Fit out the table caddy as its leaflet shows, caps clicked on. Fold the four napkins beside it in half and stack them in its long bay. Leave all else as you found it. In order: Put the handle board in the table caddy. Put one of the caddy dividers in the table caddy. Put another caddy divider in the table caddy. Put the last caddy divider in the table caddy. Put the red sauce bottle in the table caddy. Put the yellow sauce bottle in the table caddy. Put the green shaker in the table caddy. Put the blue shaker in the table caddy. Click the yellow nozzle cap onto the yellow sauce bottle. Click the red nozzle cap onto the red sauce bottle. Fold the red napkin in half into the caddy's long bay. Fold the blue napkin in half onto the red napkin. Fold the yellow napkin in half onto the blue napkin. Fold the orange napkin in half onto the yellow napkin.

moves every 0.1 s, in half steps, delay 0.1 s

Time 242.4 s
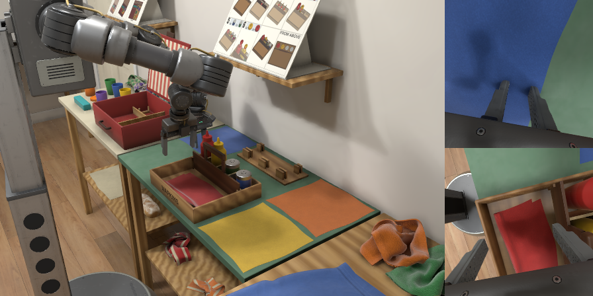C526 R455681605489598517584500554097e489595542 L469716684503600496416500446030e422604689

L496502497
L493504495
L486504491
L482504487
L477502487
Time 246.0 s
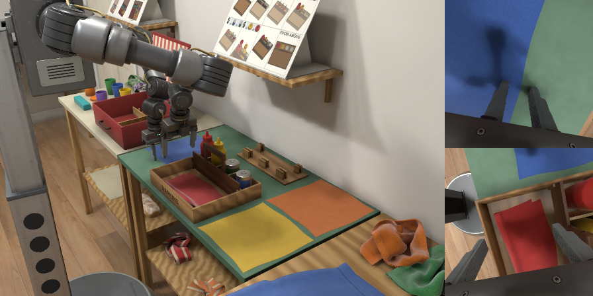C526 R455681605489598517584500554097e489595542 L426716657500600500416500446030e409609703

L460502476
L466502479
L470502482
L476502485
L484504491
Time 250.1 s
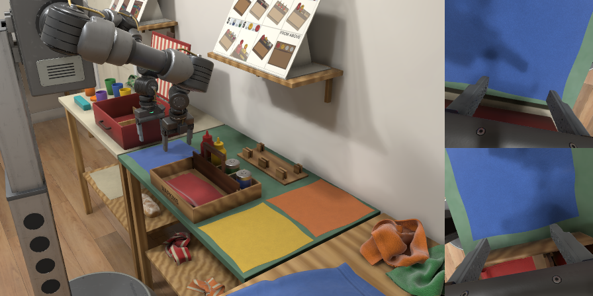C526 R449696640488598517584501554090e474604575 L421700679503600493416499446087e393594726

R498520522 L511492528
R499514514 L508494519499500498500
L505496509
hold
hold
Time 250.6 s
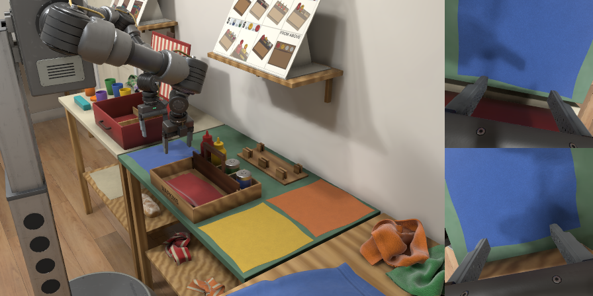C526 R449699644489598517584500554090e471605578 L423699683504600492416499446090e391592728

hold
R500504500 L500506500
R500510500 L502512499
R500518500 L501518497
R502524499 L500524496
R503530496 L501530497
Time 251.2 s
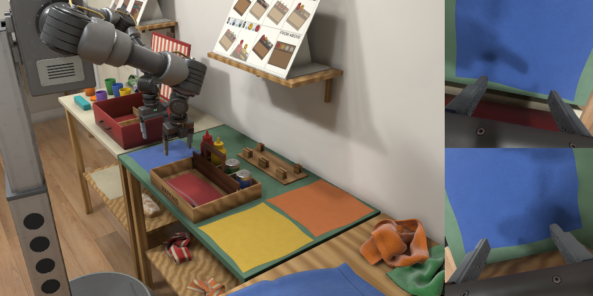C526 R449702644489598517584500554090e469607578 L423703683504600492416499446090e392594727

R503536496e488512504 L503534496
R501538497 L502536495
R501536497 L504536495
R501532497 L504532498
R501528497 L501528497
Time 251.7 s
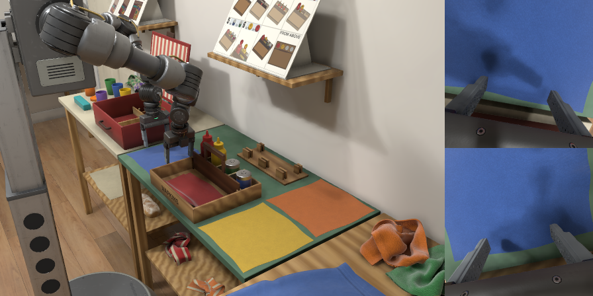C526 R450711643489598517584501554090e466611579 L424712682504600492416499446090e393600723

R502520499 L501522497
R500514500 L499514498
R500508500 L502506499
hold
hold
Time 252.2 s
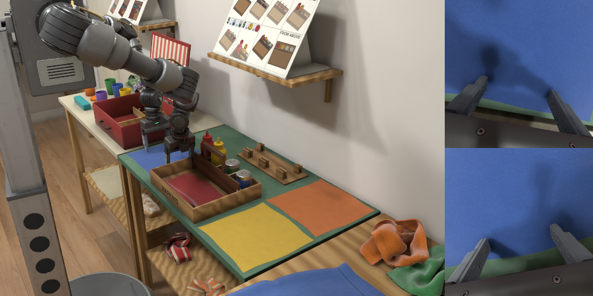C526 R450715643489598517584500554090e464613580 L424715682504600492416499446090e393602722

hold
L500500500
R500502500 L500504500
R500504500 L500506500
R498506501 L499506498
L499504498
R500504500 L499506498
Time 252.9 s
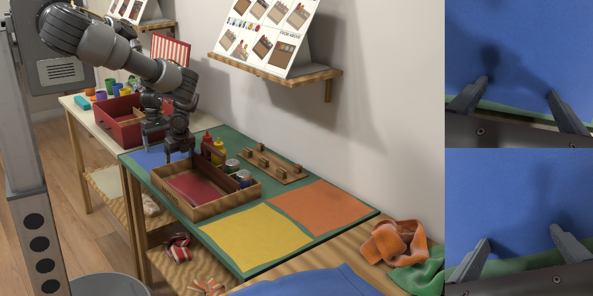C526 R450716643489598517584500554090e463613580 L424716682504600493416500446090e393603721

R500506500
R498508501
hold
R500506500
R500506500500500500493 L499506498498500501493
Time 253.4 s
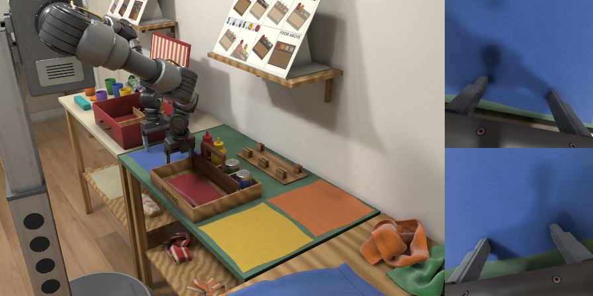C526 R450716643489598517584500554090e463613581 L424716682504600493416500446090e393603721

hold
R500504500
L497504499
hold
hold
R500506500500500500493 L497506499499500503494
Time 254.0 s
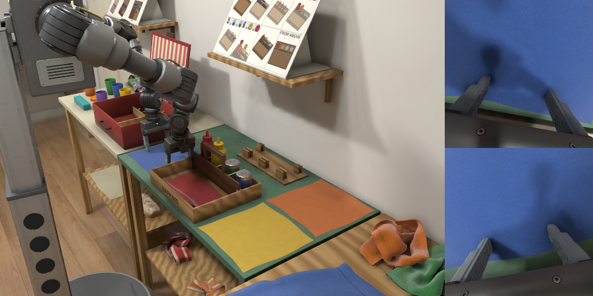C526 R450716643489598517584500554084e463613580 L424716682505600493416500446083e393603721

hold
R500504500
L497506499
hold
R500506500
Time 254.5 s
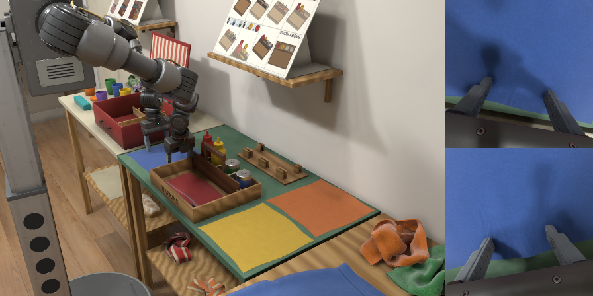C526 R450716643489598517584500554077e463613580 L425716682504600493416500446078e393603721

R500506500500500500494 L497506499498500501493
hold
R500504500
hold
R500506500500500500493 L497506499499500503493
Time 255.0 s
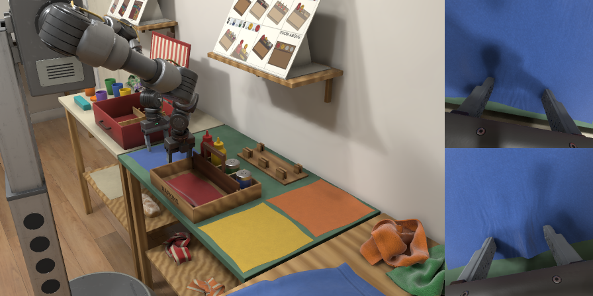C526 R449716643489598517584500554072e463613580 L425716682505600493416500446071e393603721

hold
hold
R500504500
R500504500500500500493 L497506499498500501494
hold
R500506500
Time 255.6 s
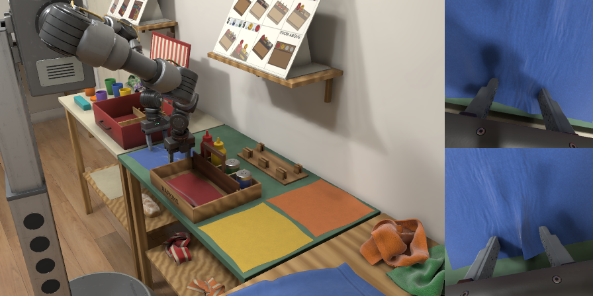C526 R449716643489598517584500554059e463613580 L425716682505600493416500446060e393603721

hold
R500506500500500500494 L496506497499500503493
hold
R500504500
hold
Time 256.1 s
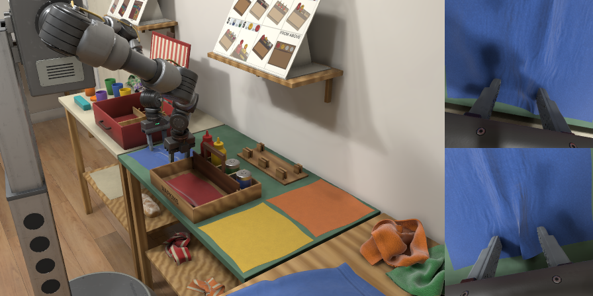C526 R449716643489598517584500554054e463613580 L425716682504600493416500446054e393603721

R500506500500500500493 L497508499498500501493
hold
L495506498
hold
R500504500500500500493 L497506499498502501494
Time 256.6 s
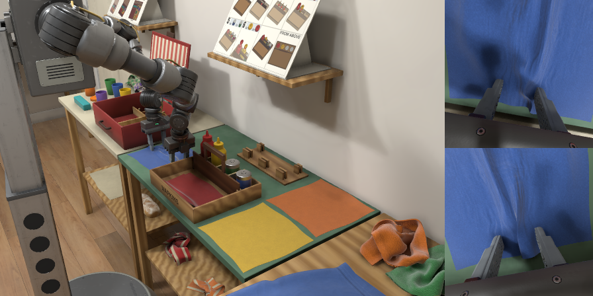C526 R449716643489598517584500554048e463613580 L425716682505600493416500446047e393603721

hold
L496506500499500503500
R500506500
R500506500500500500494 L496506497499500503493
hold
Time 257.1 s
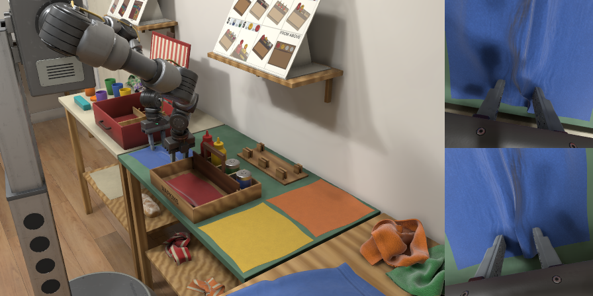C526 R449716643489598517584500554036e463613580 L425716682504600493416500446036e393603721

L496506497498500501500
R502504499
R502504499500500500493 L496508497498500501493
hold
R500506500 L495506498
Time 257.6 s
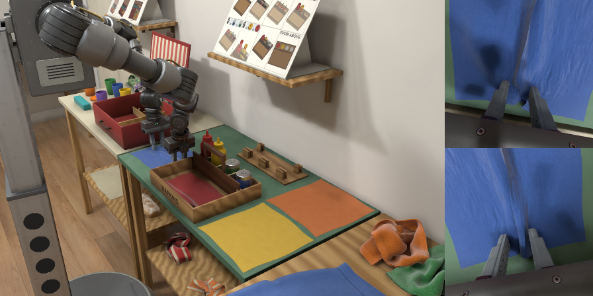C526 R449716643489598517584500554030e463613580 L425716682505600493416500446030e393603721

hold
R500506500500500500493 L497506499499500503494
hold
hold
R500504500
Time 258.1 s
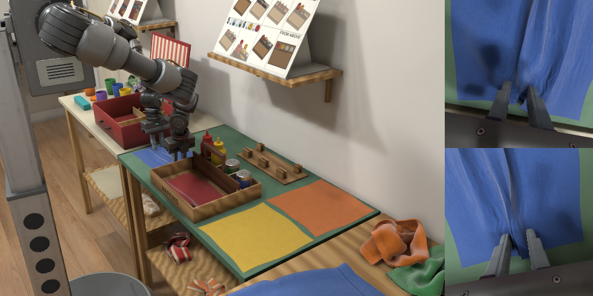C526 R449716643489598517584500554024e463613580 L425716682504600493416500446024e393603721

R500504500500500500493 L497506499498500501493
hold
R502506499
hold
R502506499500500500493 L496508500501502502493
hold
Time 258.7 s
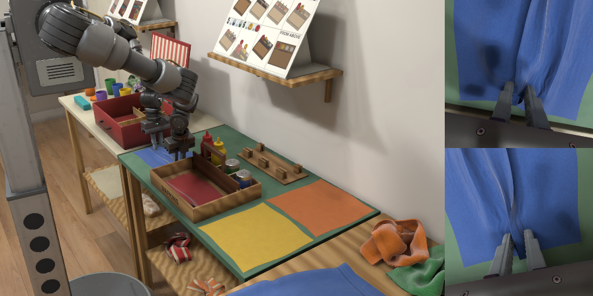C526 R449716643489598517584500554013e463613580 L425716682504600492416500446013e393603721

L496506500498500501500
hold
R500506500500500500493 L497508499498500501495
R500506500500500500493
R502504499500500500503
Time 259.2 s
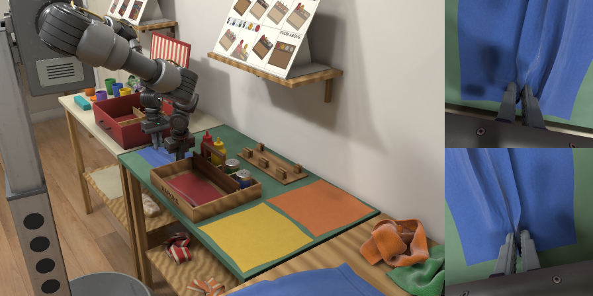C526 R449716643489598517584500554005e463613580 L425716682505600492416500446009e393603721

L496506500
R500506500500500500495 L496506500499500503495
L497506499501500502495
hold
hold
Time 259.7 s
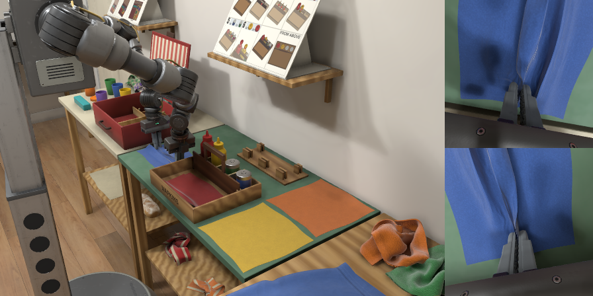C526 R450716643489598518584500554003e463614580 L424716682504600493416500446005e393603721

hold
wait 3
R499500498 L498500501
R499492498 L500494500
R500482500 L500484500
R502472499 L499474498498500501500
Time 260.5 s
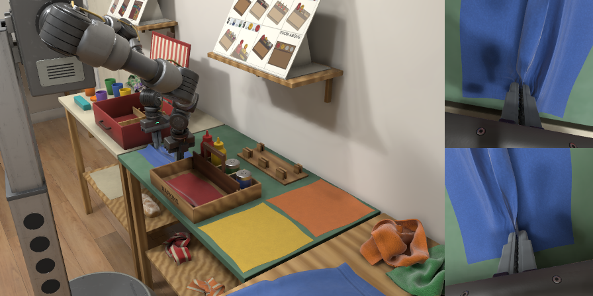C526 R449714643489598518584500554003e464613579 L424714682504600493416500446002e393602722

R501462497500498500500 L500464500
R499456498 L500458500
R500454500 L500456500
R499456498498500501500 L500456500500502500500
R499456498 L500456500
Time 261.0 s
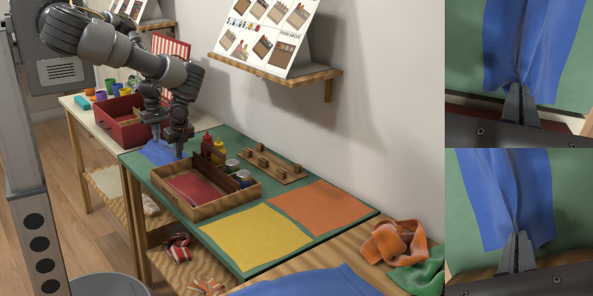C526 R449703643489598517584500554003e470607577 L424703682504600492416499446002e392595726

R497456499 L499456498
R497456499 L497456499
R499454498 L497456499
R499456498 L499456498
R499456498e516470500 L499456498
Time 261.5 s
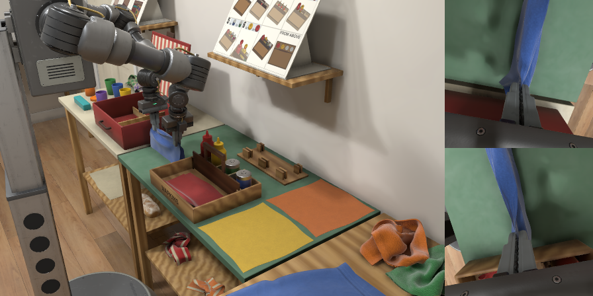C526 R449691643489598517584500554003e474602576 L424692681504600492416499446002e392588729

R499456498 L499456498
R499456498 L499456498
R497456499 L497456499
R499456498 L499456498
R499456498 L499456498
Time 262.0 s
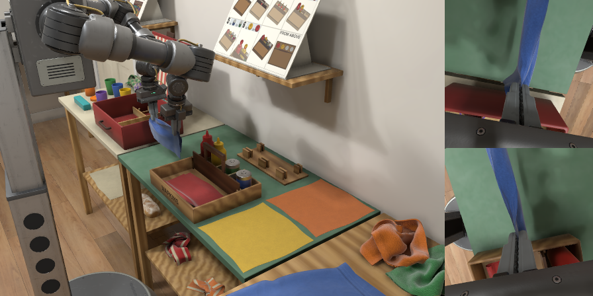C526 R449680643489598517584500554003e477595576 L424680681504600492416499447002e392581731

R499456498 L499458498
R499460498 L499462498e505470504
R497466499 L498466501e503470505
R499476498 L498474501
R500482500 L500482500
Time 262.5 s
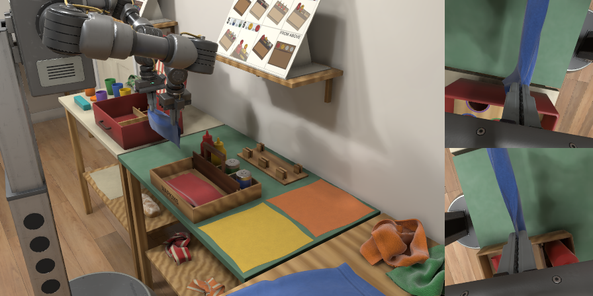C526 R449670642489598517584500554003e480590576 L424671681504600492416499447002e392574732

hold
L500498500
hold
hold
hold
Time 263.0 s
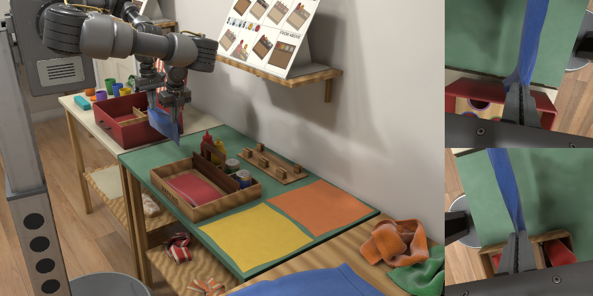C526 R449669642488598517584501554003e480589577 L424670681504600492416499447002e392573733

hold
hold
hold
R503500494 L503500494
R509500484 L509500484
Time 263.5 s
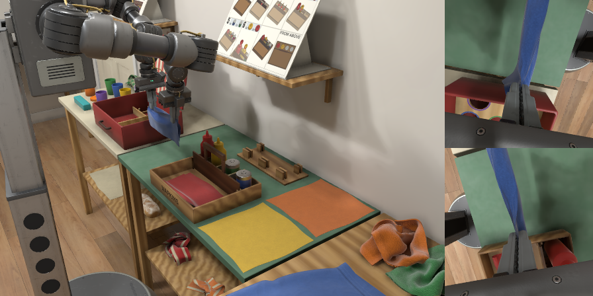C526 R449669642489598517584500554003e480589576 L424670681504600492416499446002e392573732

R517500473 L517500473
R523500463 L523500463
R528500455 L528500455
R534500448 L532500449
R535500447 L533500446
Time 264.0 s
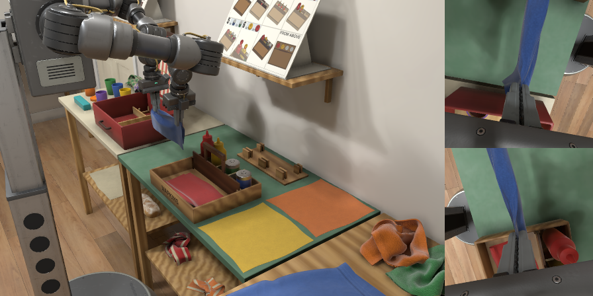C526 R455669633489598517584500554003e485589566 L430670671504600492416499447002e402575726

R534500445e523490445 L534500445
R533502446 L535500447
R533502446 L534500448
R533502446 L533502446
R534500448 L533500446
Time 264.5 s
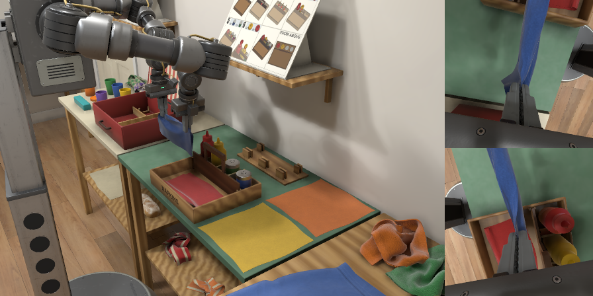C526 R463670619488598517584500554003e490588551 L439670657504600492416499447002e415576714

R535500447 L533500446
R535500447 L534500448e540498452
R534500448 L534500448
R534500448 L534500448
R533500446 L532502449
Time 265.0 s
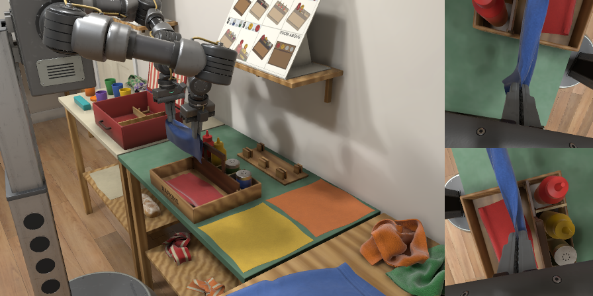C526 R472670605488598517584500554003e492586536 L448670644504600492415499447002e425577701

R533500446 L534500448
R533502446 L534500448
R535502447 L533500446
R534500448e501484450 L533500446
R534500448 L534500448
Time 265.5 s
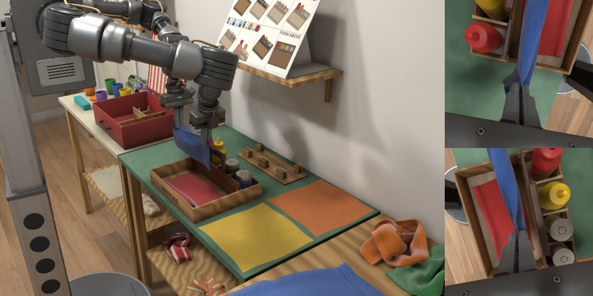C526 R481670591488598517584500554003e493584522 L456670630504600492416499447002e433578687

R534500448 L533500451
R534502448 L533502451
R529508453 L530508455
R525518462 L525518462
R516536480 L516536478
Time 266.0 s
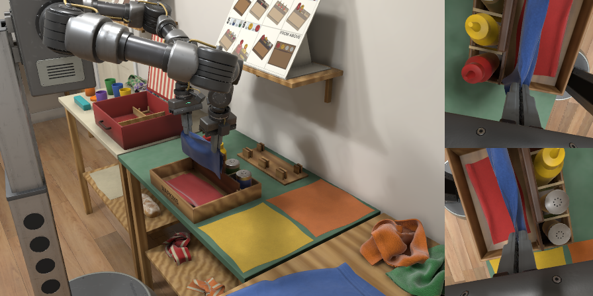C526 R489672579488598517584500554003e491583511 L465672618504600492416499446002e437580673

R510550493 L508550494
R504554503 L505554504
R504546503 L503546505
R504534503 L502534504
R501522502 L500522500
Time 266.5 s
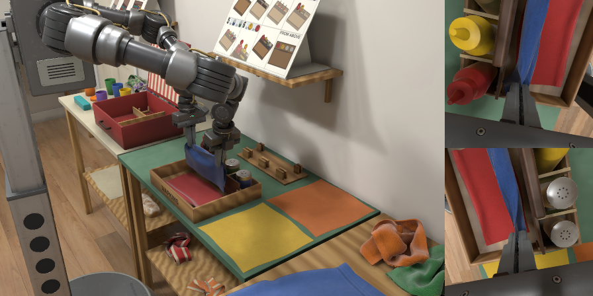C526 R491684579488598517584501554003e490590513 L466684617504600492415499447002e436587669

R500512500 L500512500
hold
hold
hold
hold
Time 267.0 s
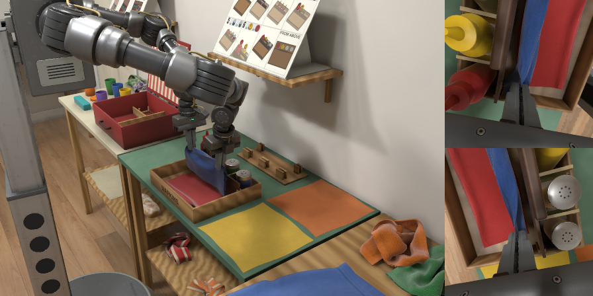C526 R491685579488598517584500554003e489591513 L466686617504600492415499447002e436588669

hold
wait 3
R498502501 L498502501
R497504499501500497500 L498504501501498497500
R497508499502500495500 L497508499503498496500
R496512497503500494500 L496512497504500495500
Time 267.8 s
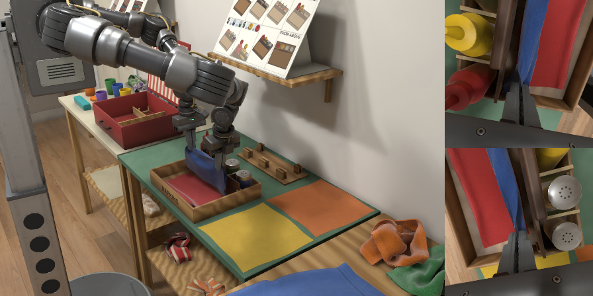C526 R491686579489598517584499554003e489591512 L466686617505600493416500446002e436589669

R494514497505500493500 L495514496505500493500
R492516493505500493500 L493514495504500491500
R489516492507502492500 L490514494504500491500
R487514493507500492500 L487514493504500491500
R486514491505500493500 L486514491504500491500
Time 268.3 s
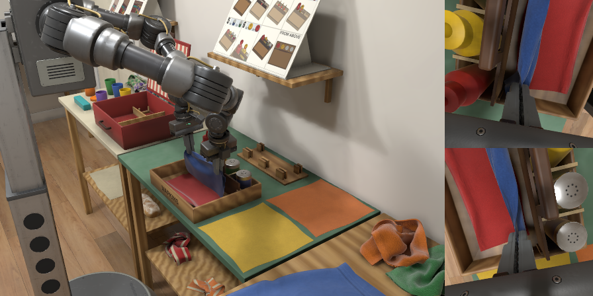C526 R489690577496597522584491554003e486594507 L464690616512599496416508446002e435592667

R486514491504500491500 L486514491504500491500
R486514491504500491500 L486514491504500491500
R486514491506500490500e490506478 L486514491504500491500
R486514491507500492500 L485514492504500491500
R485516490505500493500 L484516491504500491500
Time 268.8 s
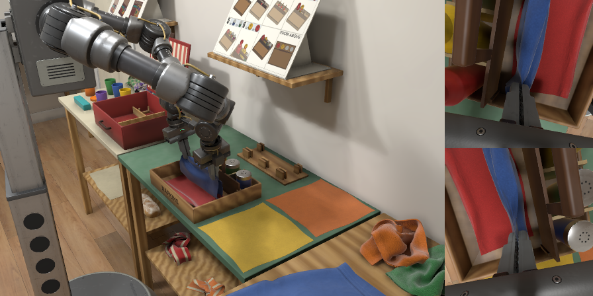C526 R485694575504596526583482553003e484597501 L461694614520598500417517447002e434596665

R484516491505500493500 L484516491504500491500
R484516491504500491500 L484516491504500491500
R483516489504500491500 L484516491505500493500
R485514490504500491500 L484516491505500493500e491524487
R485516490504500491500 L485516490504500491500e487530489
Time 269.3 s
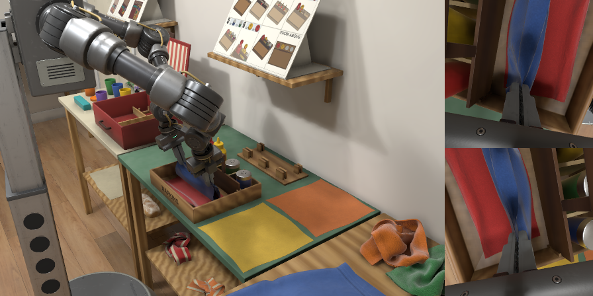C526 R481698573510595530581475553003e480601496 L457698611527596504419525448002e432600661

R485516490505500493500 L484516491504500491500e486530491
R484516491505500493500 L484516491504500491500e485530490
R484516491505500493500 L484516491505500493500e485530490
R484516491505500493500 L484516491505500493500e483532489
R484516488505502493500 L484516491503500494500e483530489
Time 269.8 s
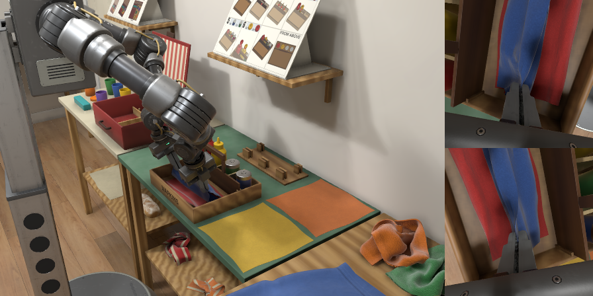C526 R477702570516593534579467551003e475604491 L453702608534594507421533449002e428608659

R485514490503500494500 L484516491503500494500e483530489
R485514490503500494500 L484516491503500494500e483530489
R486514491503500494500 L486514491504500495500e483528489
R486512491503500494500 L487512493504500495500e484524491
R490510494 L491510496e487518493
